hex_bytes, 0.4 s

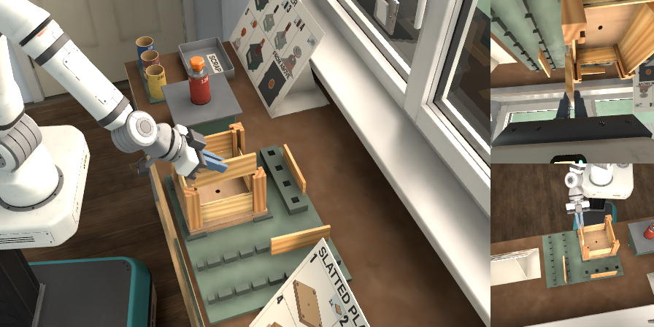R -71 900 830, 70 67 23, -31 0 95, 7. Camera 1138, -1 73 68, 100 2 0

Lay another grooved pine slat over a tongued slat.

85A87582D800800800FFF
